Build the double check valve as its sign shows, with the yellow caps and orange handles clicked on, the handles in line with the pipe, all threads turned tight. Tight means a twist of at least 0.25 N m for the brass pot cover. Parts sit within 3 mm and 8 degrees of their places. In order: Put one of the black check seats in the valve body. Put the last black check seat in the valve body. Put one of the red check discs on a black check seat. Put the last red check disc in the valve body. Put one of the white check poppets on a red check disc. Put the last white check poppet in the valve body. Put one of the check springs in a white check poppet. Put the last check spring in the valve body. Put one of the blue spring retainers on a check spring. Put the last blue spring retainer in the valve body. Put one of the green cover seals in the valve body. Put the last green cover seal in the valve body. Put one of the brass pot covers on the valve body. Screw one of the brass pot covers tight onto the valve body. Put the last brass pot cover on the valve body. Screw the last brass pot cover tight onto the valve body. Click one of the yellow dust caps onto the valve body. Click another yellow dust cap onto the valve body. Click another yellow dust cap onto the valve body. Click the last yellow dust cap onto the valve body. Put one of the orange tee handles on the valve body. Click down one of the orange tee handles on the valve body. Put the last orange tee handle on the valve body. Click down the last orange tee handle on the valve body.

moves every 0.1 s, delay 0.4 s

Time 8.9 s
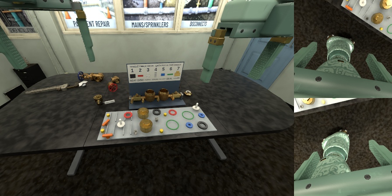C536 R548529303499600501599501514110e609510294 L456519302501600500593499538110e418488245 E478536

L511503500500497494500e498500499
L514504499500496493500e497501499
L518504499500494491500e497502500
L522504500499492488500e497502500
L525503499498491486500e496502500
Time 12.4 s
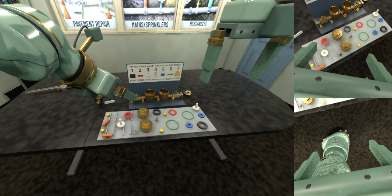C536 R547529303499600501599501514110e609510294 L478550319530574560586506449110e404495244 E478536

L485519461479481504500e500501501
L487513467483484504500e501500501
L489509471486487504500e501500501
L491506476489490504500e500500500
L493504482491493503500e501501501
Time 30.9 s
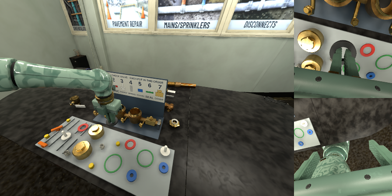C536 R577529272500600501594500466110e627510236 L460598336500600501595500469007e403524294 E506536

L529502526
L522501520
L515501514
L507500507
hold
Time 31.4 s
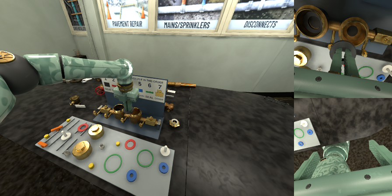C536 R577529272500600501594500466110e627510236 L478596353500600499595500469007e425526303 E506536

hold
hold
hold
L500509499
L500518499
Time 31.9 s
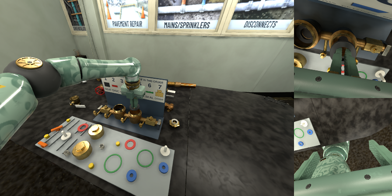C536 R577529272500600501594500466110e627510236 L483597358500600500595500469007e435529306 E506536

L499518500
L500515499
L500518499e503507502
L500523499
L500520499
L500514499
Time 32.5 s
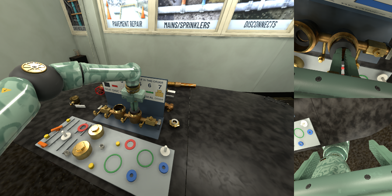C536 R577529272500600501594501466110e627510236 L483603358500600500595500469007e435534306 E506536

L500507499
hold
hold
L500500500500500500495
hold
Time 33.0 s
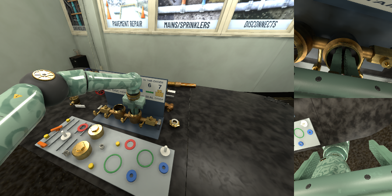C536 R577528272500600501594501466110e627509236 L483613358500600500595500469007e436538307 E506536

hold
hold
hold
hold
L499484500
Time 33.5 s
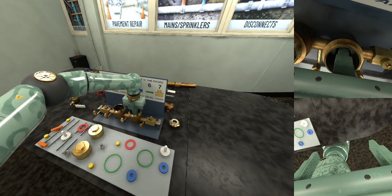C536 R577528272500600501594501466110e627509236 L483613358500600500595500469000e436538307 E506536

L499468498
L499460488
L498463475
L496477461e477470490
L495492450
L495500446
L495505447
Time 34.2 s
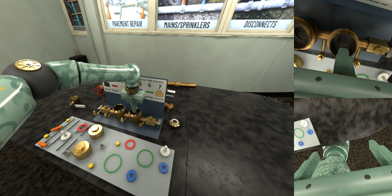C536 R577528272500600501594501466110e627509236 L483598352500600501595500469000e430528305 E506536

L496517456
L497527466
L498528480
L499522492
L499512498
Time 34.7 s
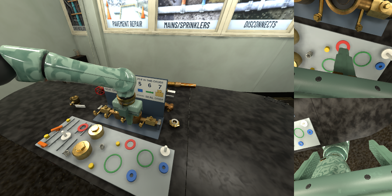C536 R577528272500600501594501466110e627510236 L481599326500600501595500469000e418519300 E506536

hold
hold
hold
hold
L500513499
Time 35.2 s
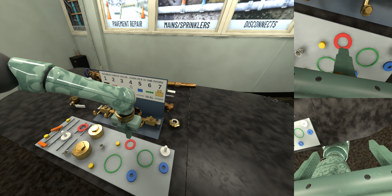C536 R577528272500600501594501466110e627510236 L480609321500600500595500469000e418523301 E506536

L500526498
L500531499
L500528500
L500522499
L500514499
L500506499
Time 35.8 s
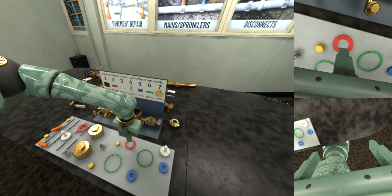C536 R577529272500600501594500466110e627510236 L480617321500600500595500469000e419527302 E506536

L500502499
hold
hold
L500501499500500500510
L500500499
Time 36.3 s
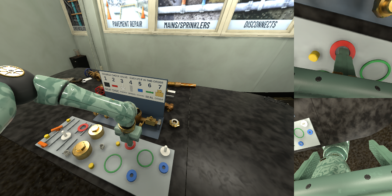C536 R577529272500600501594501466110e627510236 L480625321500600500595500469000e420534304 E506536

hold
hold
hold
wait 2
L500486500
L499472500
